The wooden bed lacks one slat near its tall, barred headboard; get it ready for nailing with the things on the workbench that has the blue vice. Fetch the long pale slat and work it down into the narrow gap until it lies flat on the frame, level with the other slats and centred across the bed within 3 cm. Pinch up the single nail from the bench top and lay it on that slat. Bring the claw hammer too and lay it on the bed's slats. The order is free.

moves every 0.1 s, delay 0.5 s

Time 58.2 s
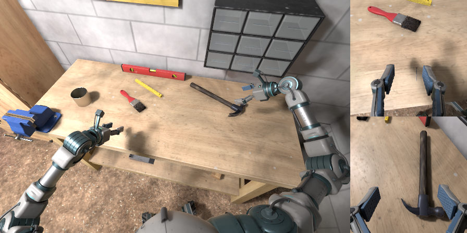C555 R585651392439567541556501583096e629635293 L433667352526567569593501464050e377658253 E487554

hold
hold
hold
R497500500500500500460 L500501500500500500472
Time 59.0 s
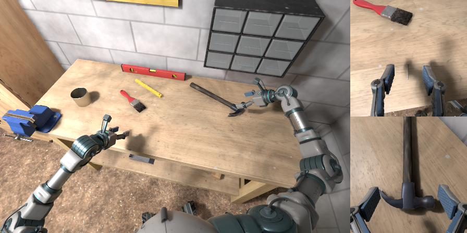C555 R593667398444570545562500578096e627639294 L437673351528568568592500461050e378661252 E487554

R486516508500501500500 L502514503
R490516505500501500500 L501512501
R494515501 L500509500
R497513499 L499507499
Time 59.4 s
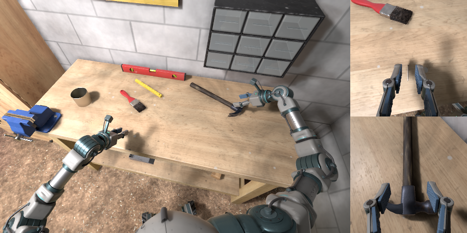C555 R589671401444569545562500578056e625642296 L438677352528569567592500462022e380663252 E487554

R499511499 L499506498
R499507499 L500504499
R499504499
L499500499
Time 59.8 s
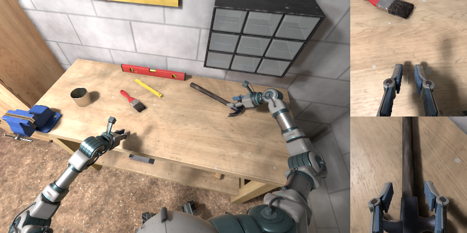C555 R585679403444569545563500578056e621646298 L439683354528569567592500462022e381665252 E487554

hold
hold
R499498498500500500460 L499500499500499500478
R499498498500500500460
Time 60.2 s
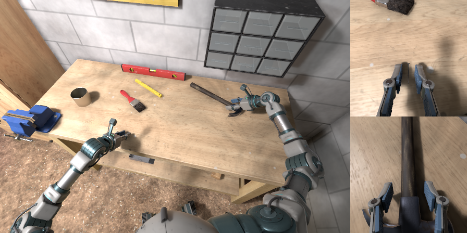C555 R584683404444569546563500578056e621647299 L439685354528569567592500462022e382666251 E487554

R500498499500500500460 L499499499500500500500
R499498499500500500460 L499499499
R499498499500500500469
hold
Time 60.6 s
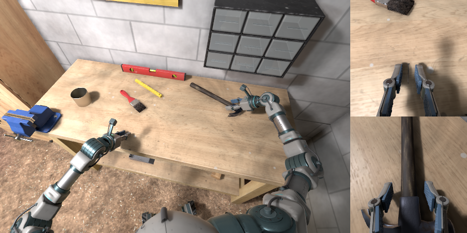C555 R584683404444569546563500578056e620648299 L439685354528568567592500462022e382666251 E487554

hold
hold
R499495499 L500496499
R499491499 L500493499
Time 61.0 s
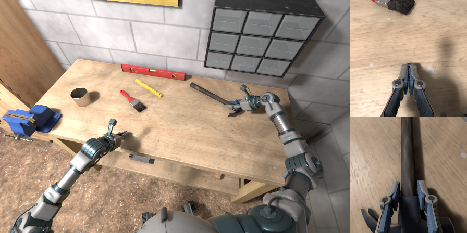C555 R585683403444569545563500578031e620647298 L439685354528568567593500462001e382666251 E487554

R499484498 L499487499
R499477497 L499482498
R495472495501499500500 L502476497
R491467491501497500500 L506472496501502500500
R484464487501494500500 L512467496501503500500
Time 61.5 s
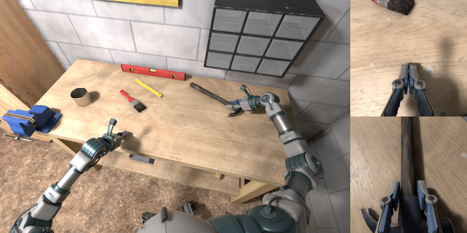C555 R584683403444570545563500578030e620647298 L439685353528569567593500462001e382666251 E487554

R478463483500492500500 L517465496501504499500
R473462480500490500500 L522462495501505499500
R470461477500489500500 L524461494501506499500
R469461477501488501500 L523463494501505499500
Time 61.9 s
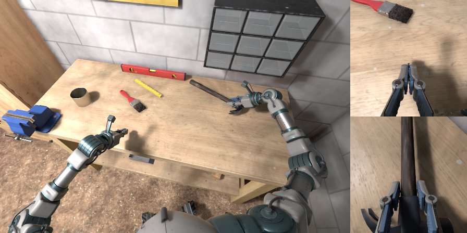C555 R582673402443569545562500579030e622644298 L440675353528568567592500461001e381663254 E487554

R469461477501488501500 L519468495501504499500
R469461477500488501500 L514477496501504500500
R468461477500489501500 L508486497
R468461477500489501500 L503493498
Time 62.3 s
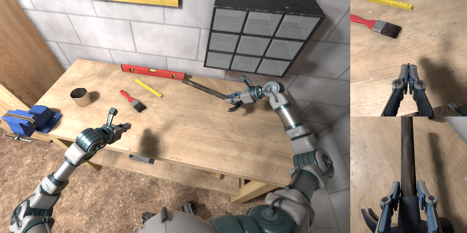C555 R573660395439570538552500585030e623640298 L448662352533567567590500456001e382660260 E487554

R469461476500489500500
R469461477501488500500
R469462477501488501500
R472465479500490501500
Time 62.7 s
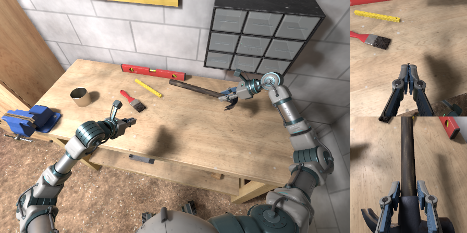C555 R560645386433569527537500593030e622637301 L456650351537566565587500451001e385656269 E487554

R477470482500492501500
R483478487500494501500
R489485491500496500500
R495491495
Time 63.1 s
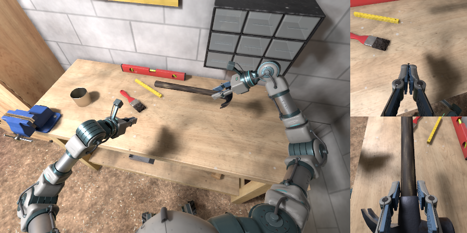C555 R547630377429569516521500598030e618634307 L456649351537566565587500451001e386655270 E487554

hold
hold
hold
B500502501
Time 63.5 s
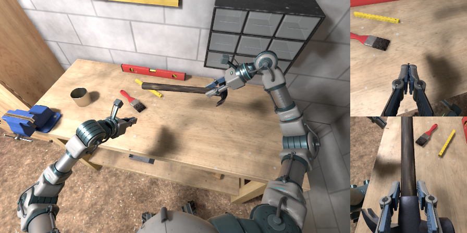C555 R539620371427568507510500599030e613631313 L456649351537566565587500451001e386655270 E487554

B500505502
B501508504
B501512506
B501516508
B502520510
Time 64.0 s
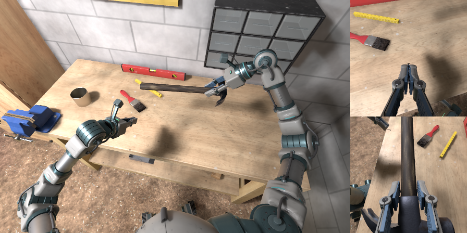C555 R538619370427568507509500600030e612630314 L456649351537566565587500451001e386655270 E487554

B502523511
B502526513
B502529515
B502533517
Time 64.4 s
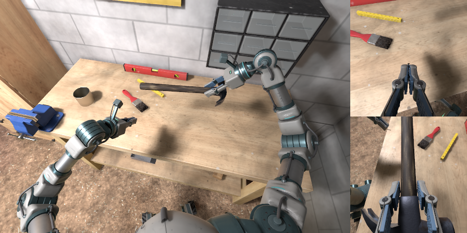C555 R537619370427568507509500600030e610630313 L455649351537566565587500451001e384655270 E487554

B502536518
B503539520
B503542521
B503545523
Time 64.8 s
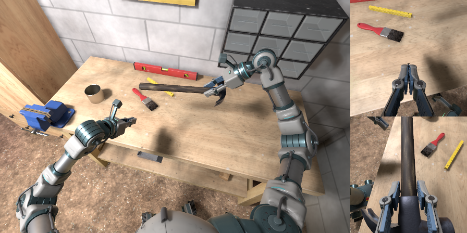C555 R537619370427568507509500600030e611630314 L455649351537566565587500451001e384655269 E487554

B503548524
B503551526
B503554527
B504556528
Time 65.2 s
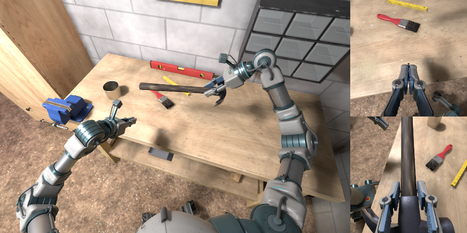C555 R537619370427568507509500600030e610630314 L455649351537566565587500451001e384655269 E487554

B504558529
B503561531
L499498498 B503563532
R499496497501500500500 B504565533
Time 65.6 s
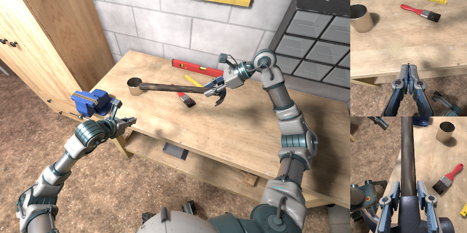C555 R537619370427568507509500600030e610630313 L455649351537566565587500451001e384655269 E487554

B504567534
B504569535
R499496497 B504570535
B504571536
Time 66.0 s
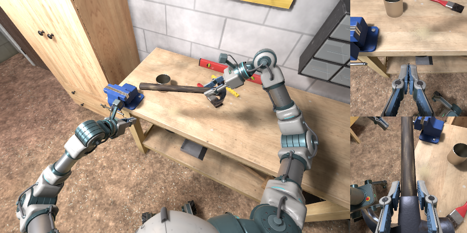C555 R537619370427568507509500600030e611630313 L455649350537566565587500451001e384655269 E487554

B503573537
B503574537
B504575537
B504575538
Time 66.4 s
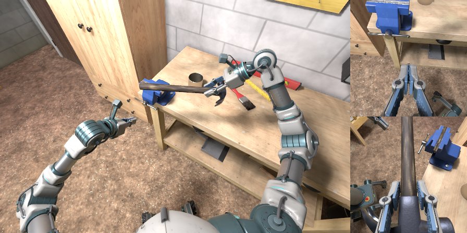C555 R537619370427568507509500600030e611630313 L455649350537566565587500451001e384655269 E487554

B504576539
B504577539
B504577539
B503577539
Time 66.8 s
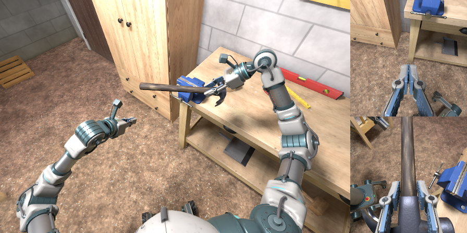C555 R537619370427568507509500600030e611630313 L456649350537566565587500451001e385655269 E487554

B503577539
B504577539
B504576538
B504575538
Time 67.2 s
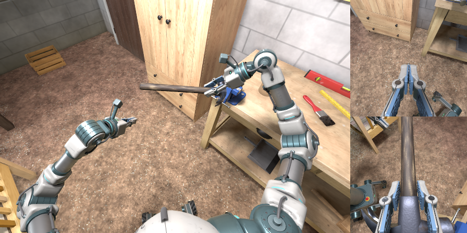C555 R537619370427568507509500600030e611630313 L456649351537566565587500451001e385655269 E487554

B504575538
B504574538
B504573537
B504572536
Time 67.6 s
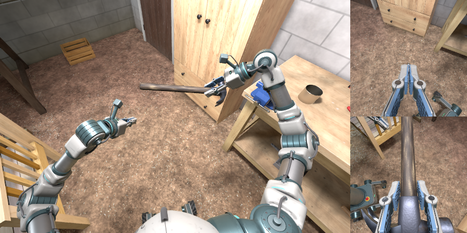C555 R538619370427568507509500600030e612630313 L456649351537566565587500451001e385655270 E487554

B504571535
B503569535
B503567534
B503565533
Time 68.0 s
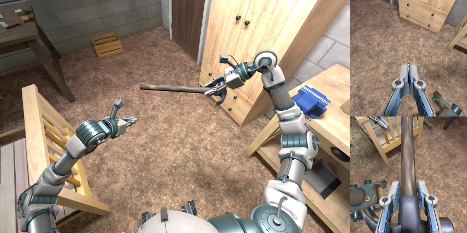C555 R538619370427568507509500600030e612630313 L456649351537566565587500451001e386655270 E487554

B504564532
B504562531
B503559530
B503556529
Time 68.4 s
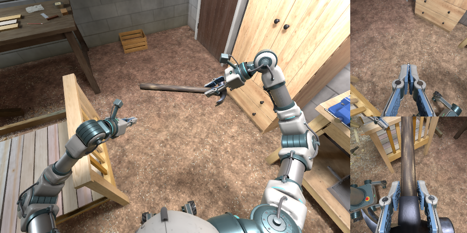C555 R538619370427568507509500600030e613630313 L456649351537566565587500451001e386655270 E487554

B503554528
B503552526
B503549525
B503546523
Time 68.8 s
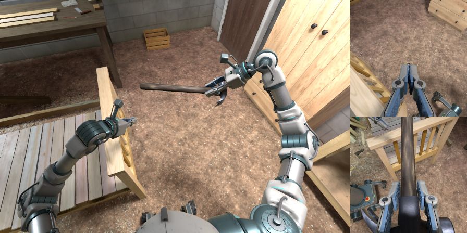C555 R538619370427568507509500600030e613630313 L457649351537566565587500451001e386655270 E487554

B503543522
B503540520
B503537519
B502534517
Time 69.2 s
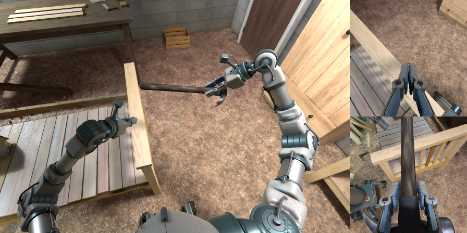C555 R538619370427568507509500600030e613630313 L457649351537566565587500451001e386655270 E487554

B502530515
B502527514
B502524512
B501520510
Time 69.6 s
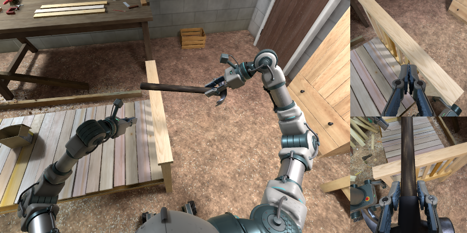C555 R538619370427568507509500600030e613630314 L457649351537566565587500451001e387655271 E487554

B501517509
B501513507
B501510505
B501506503
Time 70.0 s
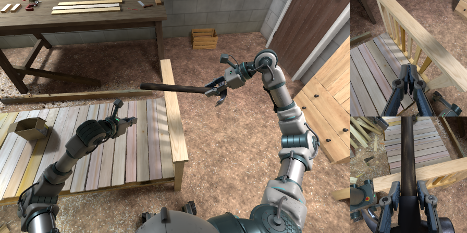C555 R538619371427568507509500600030e614630314 L457649351537566565587500451001e387655271 E487554

R503497499
hold
hold
hold
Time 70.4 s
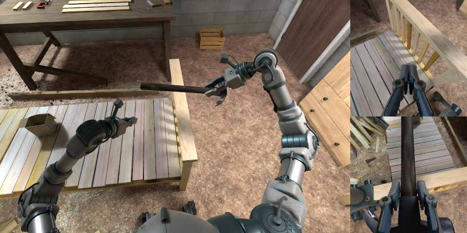C555 R538619371427568507509500600030e614630314 L457649351537566565587500451001e387655271 E487554

hold
hold
hold
R499498498 L499500498
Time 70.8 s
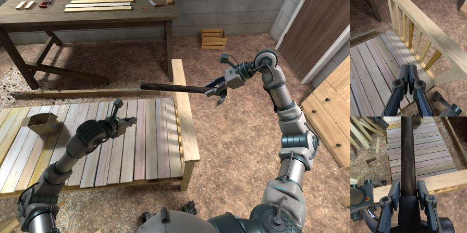C555 R539619371427568507509500600030e614630314 L457649351537566565587500451001e387655271 E487554

R499504498e498506502 L499506498e500507501
R499512498e499514503 L499514498e500515502
R499519499e499521503 L498521499e500522502
R499523499e500523502 L498525500e500524501
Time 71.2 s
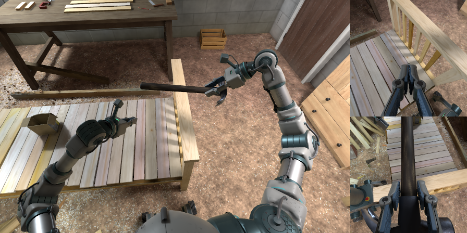C555 R538619371427568507509500600030e612630313 L457649351537566565587500451001e386655270 E487554

R500522498500500500500e500523502 L499524499500500500500e500524501
R500518498e500521503 L499520498e500522503
R500517498e499520504 L499519498500500500500e500522504
R500517498e499521504 L499519498e500522504
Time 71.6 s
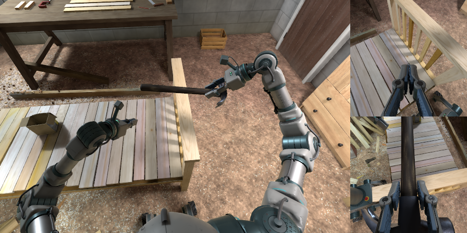C555 R538620369427568507509500600030e613631312 L457650349537566565587500451001e386656268 E487554

R500516498e499521505 L499518498e500522504
R500515498e499520505 L499517498e500522505
R499516498e499521505 L500518498e500523505
R499512498e498520506 L500514498e500521507
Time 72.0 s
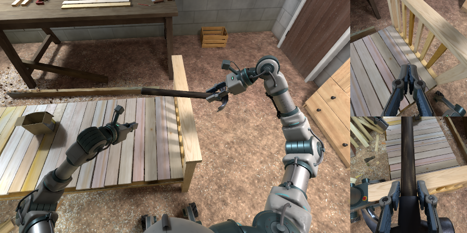C555 R539622365427568507509500600030e615630308 L458652345537567565587500451001e386655265 E487554

R500505497e498515506 L499507498e500515507
L499500498
L500497498501500500500
hold
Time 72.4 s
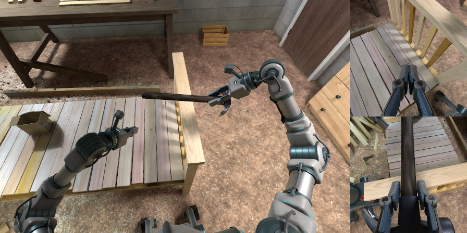C555 R541621359427568507509500600030e617630303 L459651339537567565587500451001e387656260 E487554

hold
hold
L499505499500501500500
L499512499500502500500
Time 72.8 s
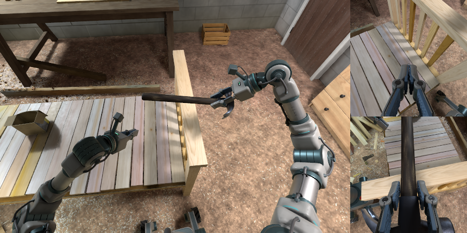C555 R542618354427568507509500600030e618631300 L460648335537567565587500451001e388656258 E487554

L499524499500503500500
R499496498 L499534500500504500500
L499544500500505500500
L499549500500506500500
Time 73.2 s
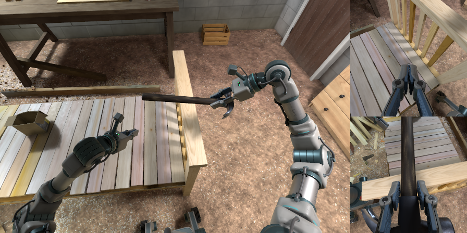C555 R542619355427568507509500600030e618631300 L460649335537566565587500450001e388656258 E487554

R500497498 L499551500500507500500
L500552500500507500500
L500552500500507500500
L500552500500507500500
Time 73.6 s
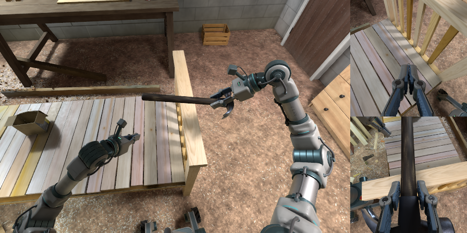C555 R542619355427568507509500600030e618631300 L460661336540567563584500446001e387660253 E487554

L499551501500506500500
L500551501500506500500
L500551500500507500500
L499551500500507501500
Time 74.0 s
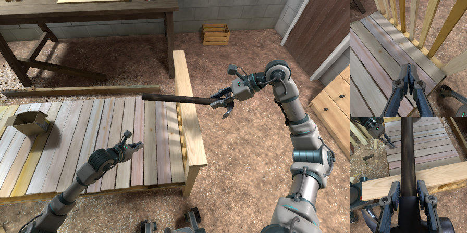C555 R542619355427568507509500600030e618631300 L460684336546567558578500438001e388667244 E487554

L499552500500506501500
L500551500500506500500
L500551501500506500500
L500551501500507501500
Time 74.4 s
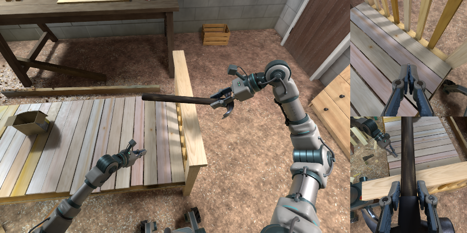C555 R542619355427568507509500600030e618631300 L461707337552567553571500430001e390673240 E487554

L500549500500507501500
L500546500500506501500
L500539500500504501500
L499531500500503500500
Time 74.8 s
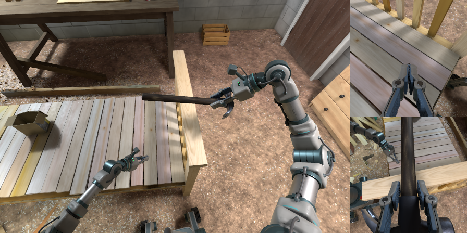C555 R542619355427568507509500600030e618631300 L460731337557567547564500423001e395677240 E487554

L499523499
L500516498
L500511499500500501500
L499508499
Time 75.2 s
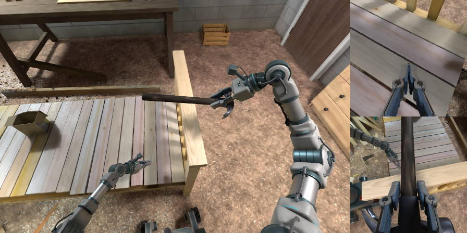C555 R542619355427568507509500600030e618631300 L461752338561568541556500417001e404682245 E487554

L499505499
L499502499
L500500499
hold
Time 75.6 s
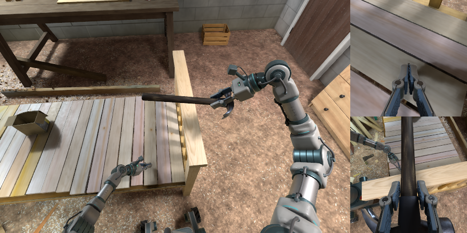C555 R542619355427568507509500600030e618631300 L460763338562568540555500416001e413685248 E487554

hold
L500498499
L500497499500500500510
L500497499500500500508
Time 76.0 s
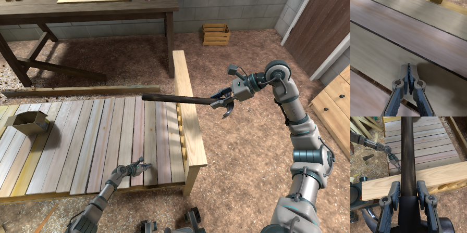C555 R542619355427568507509500600030e618631300 L460765338561568540555500416001e415685249 E487554

hold
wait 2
L500496499
L500493499
L499488498
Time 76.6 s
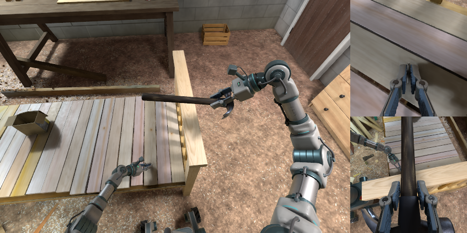C555 R542619355427568507509500600030e618631300 L460764338561568540555500416013e415685249 E487554

L498482498500500500536
L498474499
L498466499
L496458499
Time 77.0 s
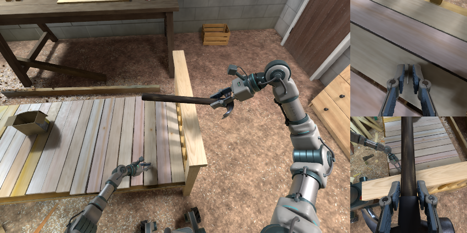C555 R542619355427568507509500600030e618631300 L460764338561568540555500416014e414685249 E487554

L495452498
L495450498
L495449498
L494448498
